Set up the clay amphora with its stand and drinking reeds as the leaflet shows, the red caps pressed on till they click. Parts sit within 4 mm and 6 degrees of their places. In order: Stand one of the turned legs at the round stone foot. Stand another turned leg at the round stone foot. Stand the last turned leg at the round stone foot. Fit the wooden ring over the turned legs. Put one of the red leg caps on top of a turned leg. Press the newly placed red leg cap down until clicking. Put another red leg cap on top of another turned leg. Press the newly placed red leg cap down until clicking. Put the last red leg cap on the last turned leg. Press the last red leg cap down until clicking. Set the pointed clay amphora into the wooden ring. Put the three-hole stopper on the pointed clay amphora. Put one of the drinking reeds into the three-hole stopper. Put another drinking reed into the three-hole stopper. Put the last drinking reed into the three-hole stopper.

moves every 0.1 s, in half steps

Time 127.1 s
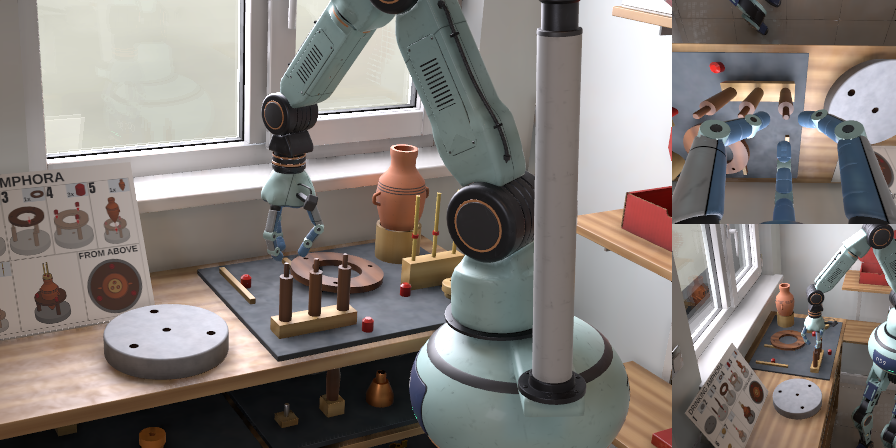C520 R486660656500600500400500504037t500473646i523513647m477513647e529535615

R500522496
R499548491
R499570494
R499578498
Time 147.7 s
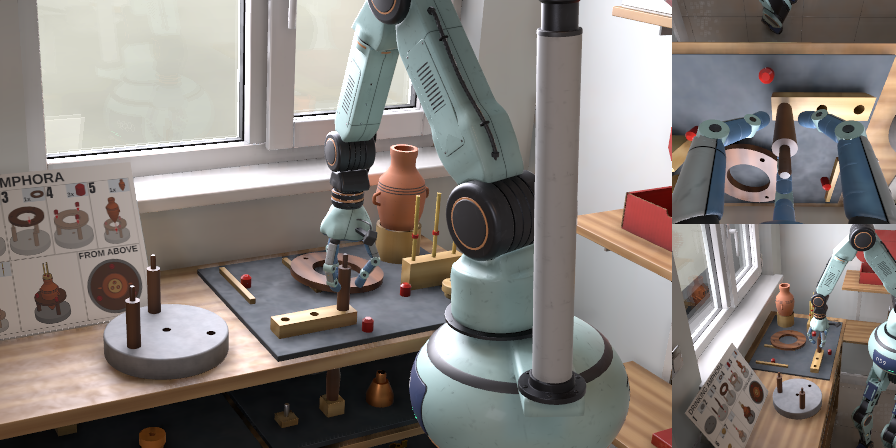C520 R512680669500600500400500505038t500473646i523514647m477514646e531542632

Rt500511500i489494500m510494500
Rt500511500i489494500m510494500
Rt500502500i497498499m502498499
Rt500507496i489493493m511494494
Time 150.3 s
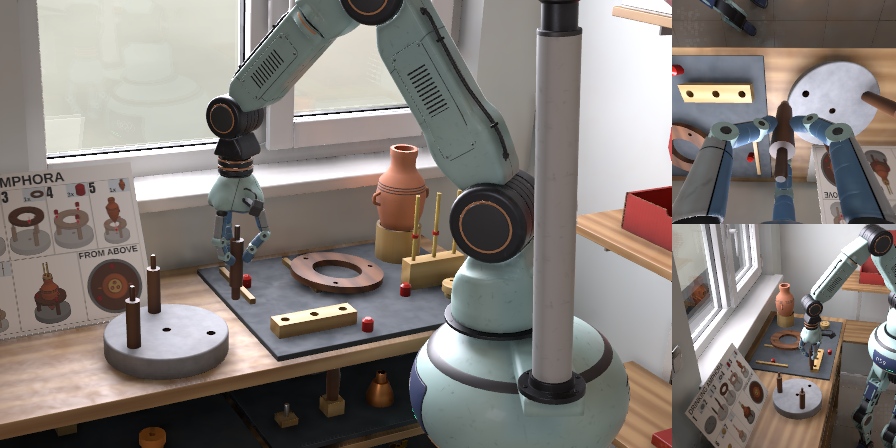C520 R461659642501600500400501505017t500483645i514508645m485509645e518540610

R442536470
R467540485
R490534495
R500518500
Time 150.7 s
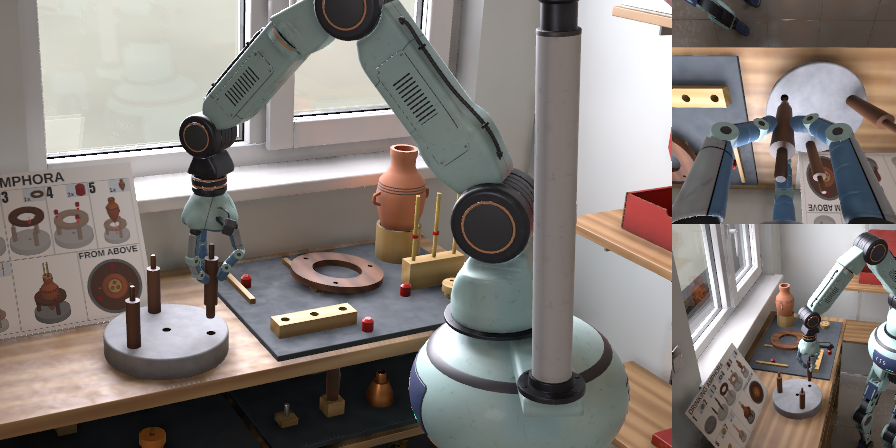C520 R453667638500600500400500505017t500483645i514508645m485509645e511545611

hold
hold
R500500500
hold
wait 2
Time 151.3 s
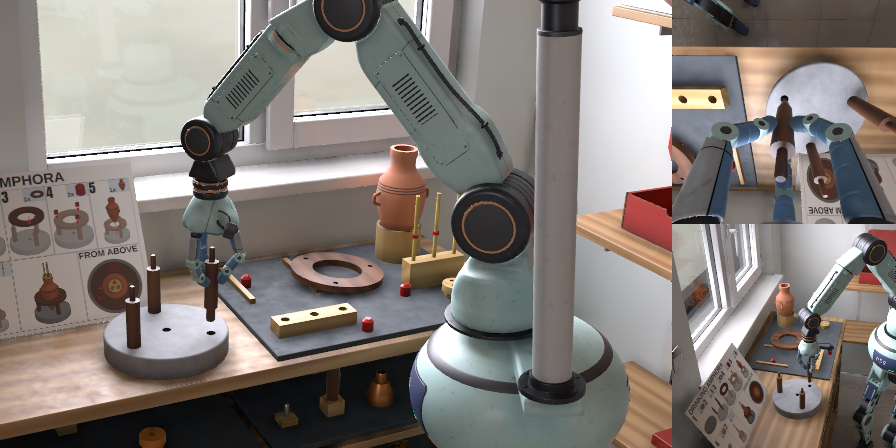C520 R453667638500600499400500505017t500483645i514508645m485509645e510546611

R499512498
R499522498502500499500
R499524498502500496500
R499522498
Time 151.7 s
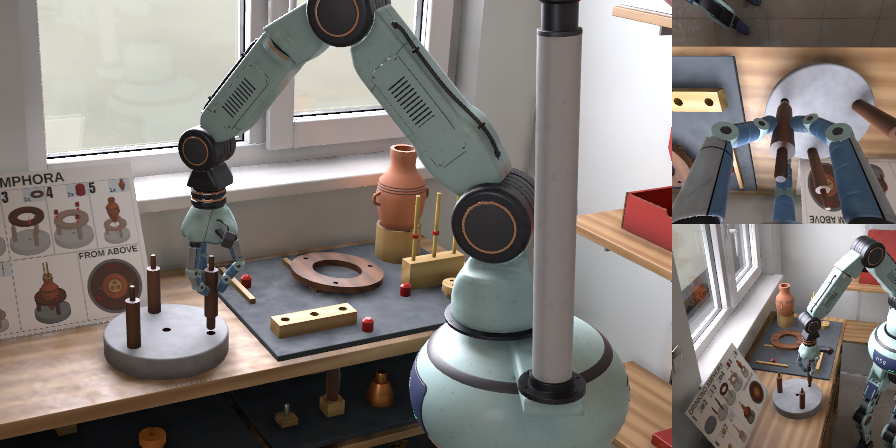C520 R453672637502600500400502505017t500483645i514508645m485509645e508548612

R500520500t500519489i478486485m523485484
R500520500
R500520500
R500524500
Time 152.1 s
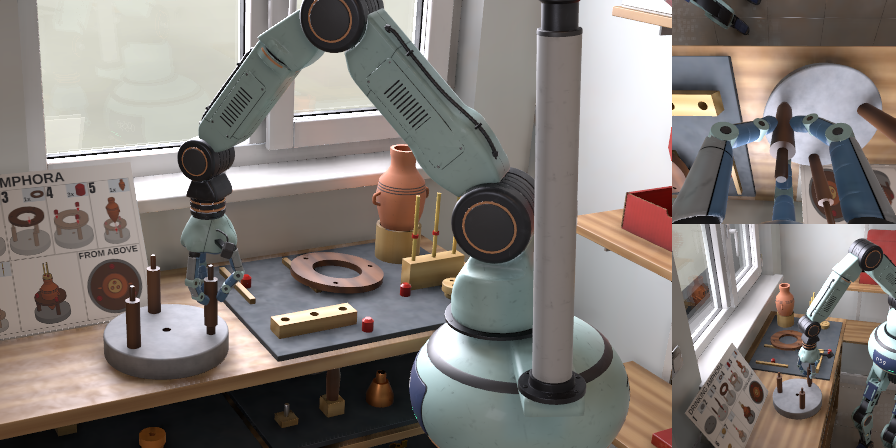C520 R453676637502600500400502505017t500483645i514508645m485508645e506550612

R500526500
R500524500
hold
R500504500
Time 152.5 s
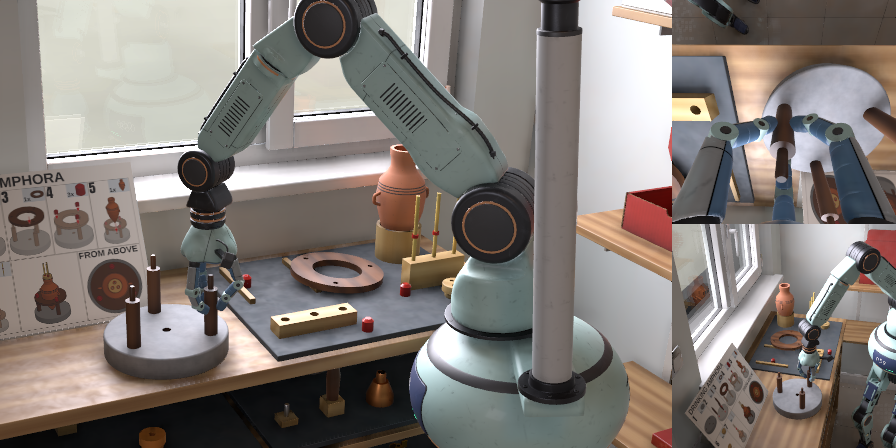C520 R453680637501600500400501505017t500483645i514508645m485508645e504552613

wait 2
Rt500510495i488493494m512492493
Rt500501500i499500500m501500500
Rt500498500i502501500m498501500
Rt500496500i503502500m497502500
Rt500493500i507504500m494503500
Rt500492500i508505500m493504500
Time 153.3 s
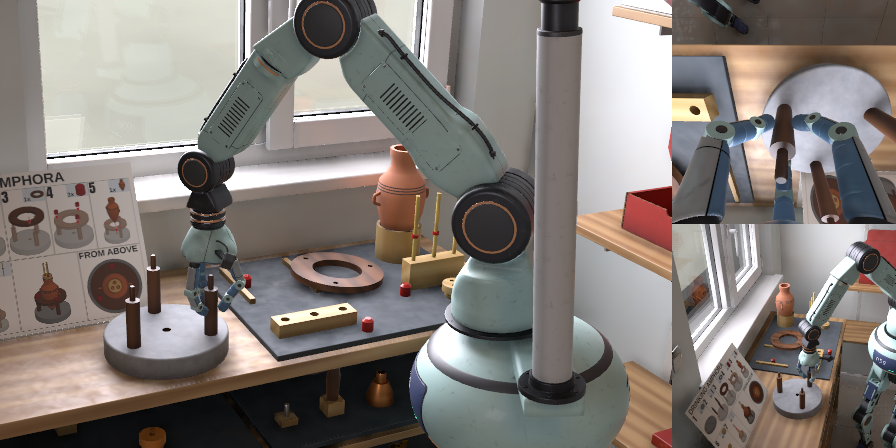C520 R453681637502600500400501505026t500478646i518510646m482510646e503552613

Rt500495501i506503501m495503501
hold
hold
hold
hold
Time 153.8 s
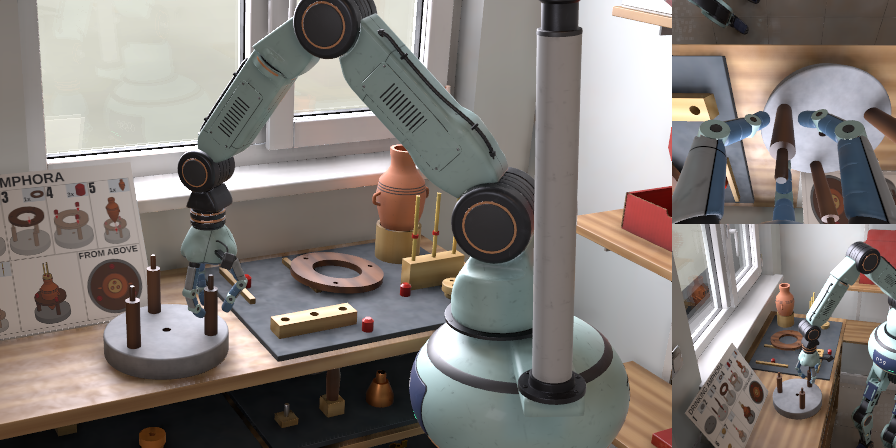C520 R453681637501600500400501505038t500473646i524513647m477513646e503552613

R500476500
R500448500
R501420502
R504410507500498500500t500494500i505503500m495503500
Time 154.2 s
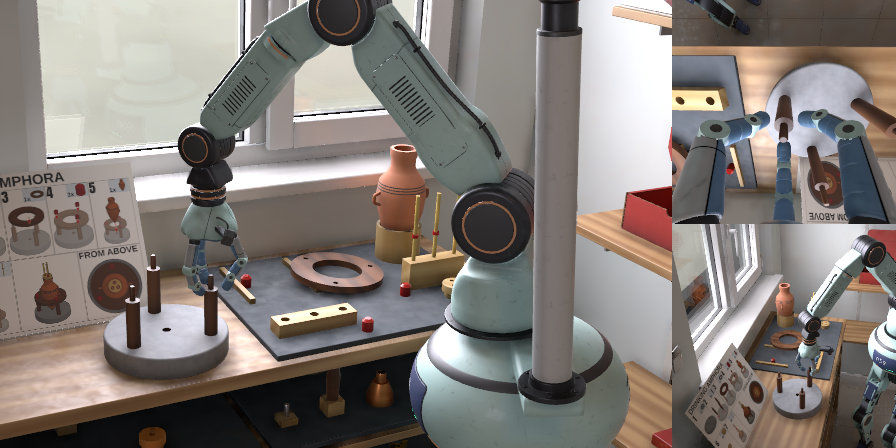C520 R453667638501600501400501505038t500473646i524513647m477513647e509547611

R518428534500492500500t500482500i515509500m484509500
R533458566498486501500i515509500
R542490584499484503500t500488500
R548512590499482503500
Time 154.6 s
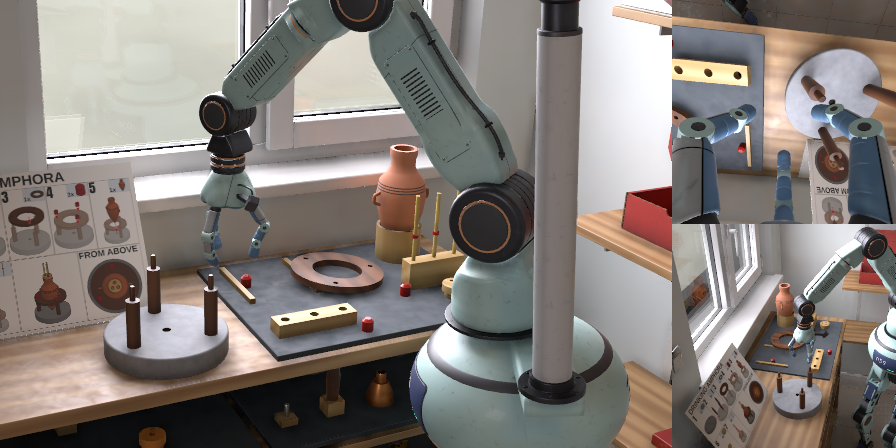C520 R461660652499600500400499494072t500455647i538522647m462522647e516542614

R549520592499480503500m498501500
R550518594499480503500
R549518592499482503500
R551520591501482502500
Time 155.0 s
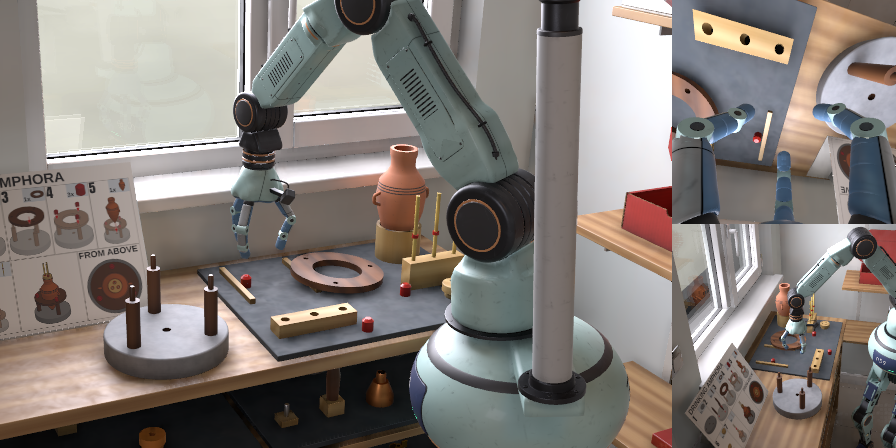C520 R472664673497600499402497480074t500455647i539523647m461522647e519545625

R550518594502482503500
R550518594499480503500
R549518592499480503500
R549520592500482504500
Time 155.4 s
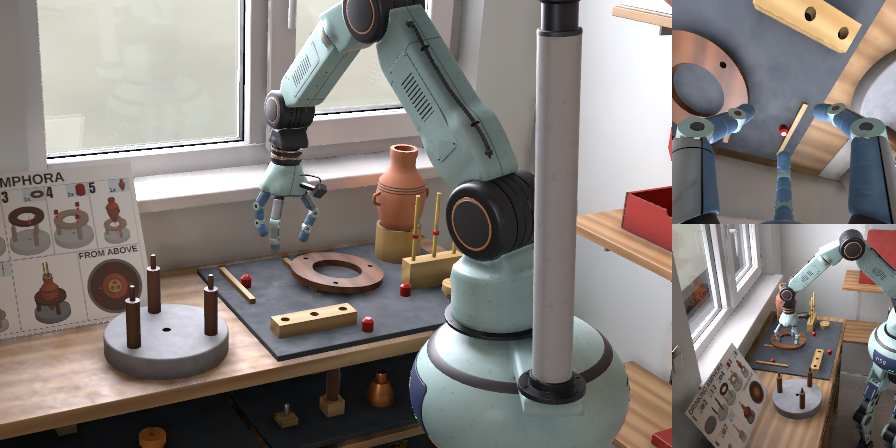C520 R483668694495600497406494465074t500455647i539523647m461522647e522551638

R548528590500482504500
R545540582501484502500
R531560558501488502500
R519574535501492502500
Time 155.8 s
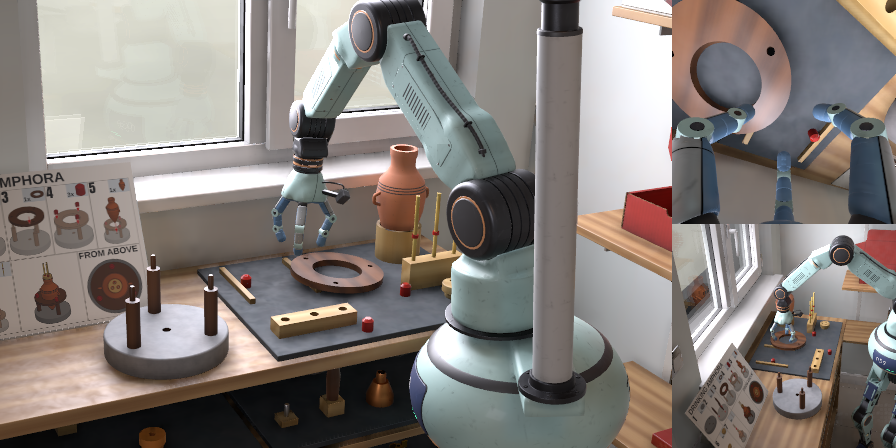C520 R490677709494600496411492456074t500455647i539523647m461522647e525560651

R508564516
R502542503
R500520500
R499506498
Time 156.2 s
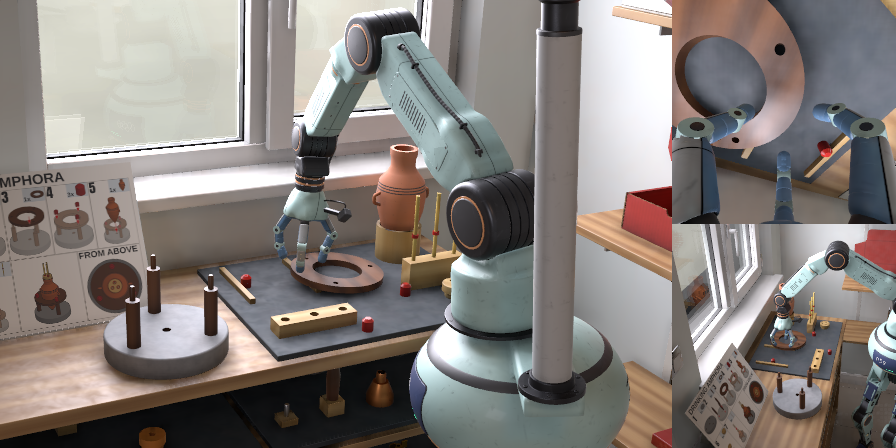C520 R491687711493600496411492454074t500455647i539523647m461522647e524567656

hold
hold
R500500500
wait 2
R503518501503500501500
R505534501
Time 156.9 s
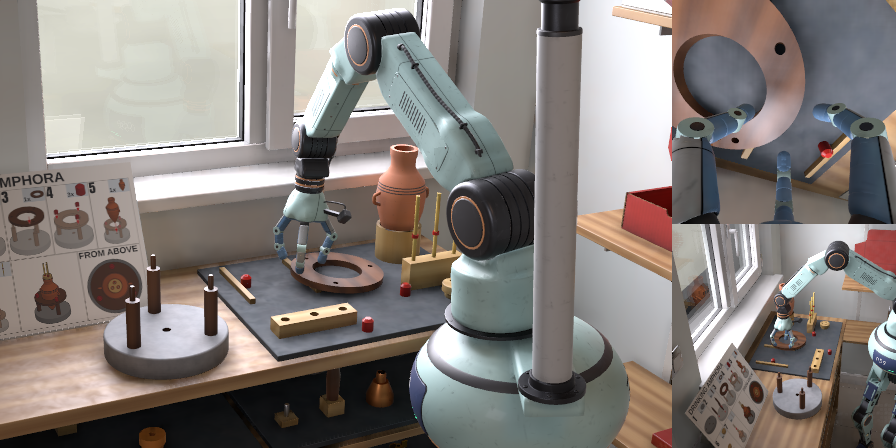C520 R492689711493600498411493454074t500455647i539523647m461522647e523567656

R503536501
R500528500
R499516498
hold
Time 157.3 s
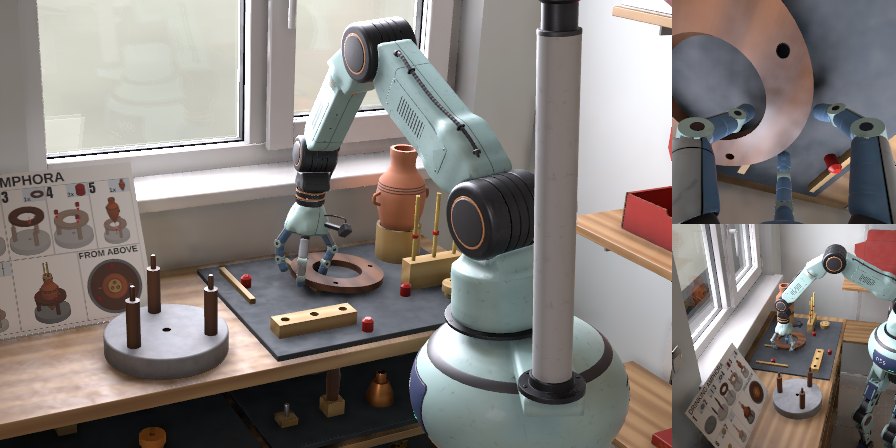C520 R492695711493600498411493454074t500455647i539523647m461522647e522571658

hold
Rt500506500i495497500m505497500
Rt500512500i489494500m511494500
Rt500512500
